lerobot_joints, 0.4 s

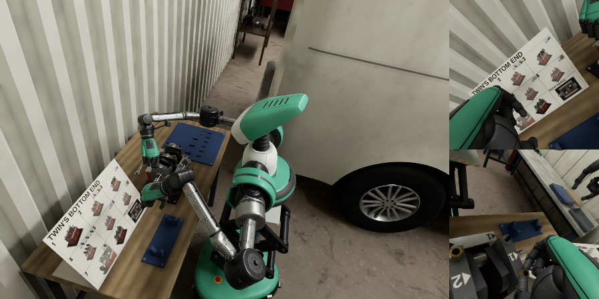R joints 96 10 -78 57 118 -90 -77, 515 49 176, 0 0 -100, -59 81 0, 3, tips 17 33 106, 18 58 108, 6 44 74, -10 40 66, -21 39 60. L joints 103 101 -65 134 90 -82 33, 381 340 282, 0 1 -100, -100 1 0, 22, tips 15 -21 124, 15 -72 125, 6 -43 74, -10 -40 66, -21 -39 60. Torso joints 228. Base. Camera 96 935 1112, 9 -77 -63, -96 -23 14
{"right_j1.pos": 95.9, "right_j2.pos": 9.7, "right_j3.pos": -78.4, "right_j4.pos": 57.1, "right_j5.pos": 118.2, "right_j6.pos": -90.5, "right_j7.pos": -76.7, "right_grip.pos": 3, "right_thumb_x.pos": 17.2, "right_thumb_y.pos": 32.7, "right_thumb_z.pos": 106.4, "right_index_x.pos": 18.3, "right_index_y.pos": 57.7, "right_index_z.pos": 108.2, "right_middle_x.pos": 6.3, "right_middle_y.pos": 43.7, "right_middle_z.pos": 73.9, "right_ring_x.pos": -9.9, "right_ring_y.pos": 40.1, "right_ring_z.pos": 66.0, "right_little_x.pos": -21.4, "right_little_y.pos": 39.2, "right_little_z.pos": 59.6, "left_j1.pos": 103.1, "left_j2.pos": 101.1, "left_j3.pos": -64.7, "left_j4.pos": 134.0, "left_j5.pos": 90.1, "left_j6.pos": -81.6, "left_j7.pos": 33.4, "left_grip.pos": 23, "left_thumb_x.pos": 15.4, "left_thumb_y.pos": -20.7, "left_thumb_z.pos": 123.8, "left_index_x.pos": 15.3, "left_index_y.pos": -72.5, "left_index_z.pos": 125.2, "left_middle_x.pos": 6.2, "left_middle_y.pos": -43.4, "left_middle_z.pos": 74.1, "left_ring_x.pos": -10.0, "left_ring_y.pos": -39.8, "left_ring_z.pos": 66.0, "left_little_x.pos": -21.3, "left_little_y.pos": -38.8, "left_little_z.pos": 59.8, "t1.pos": 228.4, "forward.pos": 0.0, "left.pos": 0.0, "turn_left.pos": 0.0}

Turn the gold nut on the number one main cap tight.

{"right_j1.pos": 97.2, "right_j2.pos": 25.7, "right_j3.pos": -83.0, "right_j4.pos": 84.6, "right_j5.pos": 105.4, "right_j6.pos": -63.5, "right_j7.pos": -29.0, "right_grip.pos": 0, "right_thumb_x.pos": 19.1, "right_thumb_y.pos": 49.8, "right_thumb_z.pos": 97.6, "right_index_x.pos": 21.3, "right_index_y.pos": 42.8, "right_index_z.pos": 98.2, "right_middle_x.pos": 6.3, "right_middle_y.pos": 43.8, "right_middle_z.pos": 68.7, "right_ring_x.pos": -9.9, "right_ring_y.pos": 40.0, "right_ring_z.pos": 60.7, "right_little_x.pos": -20.0, "right_little_y.pos": 39.3, "right_little_z.pos": 54.4, "left_j1.pos": 103.0, "left_j2.pos": 101.2, "left_j3.pos": -64.9, "left_j4.pos": 134.1, "left_j5.pos": 90.0, "left_j6.pos": -81.3, "left_j7.pos": 33.4, "left_grip.pos": 23, "left_thumb_x.pos": 15.5, "left_thumb_y.pos": -20.7, "left_thumb_z.pos": 123.8, "left_index_x.pos": 15.2, "left_index_y.pos": -72.9, "left_index_z.pos": 125.1, "left_middle_x.pos": 6.0, "left_middle_y.pos": -43.6, "left_middle_z.pos": 73.4, "left_ring_x.pos": -10.0, "left_ring_y.pos": -39.7, "left_ring_z.pos": 66.0, "left_little_x.pos": -21.0, "left_little_y.pos": -38.8, "left_little_z.pos": 59.9, "t1.pos": 229.3, "forward.pos": -0.1, "left.pos": 0.0, "turn_left.pos": 0.0}
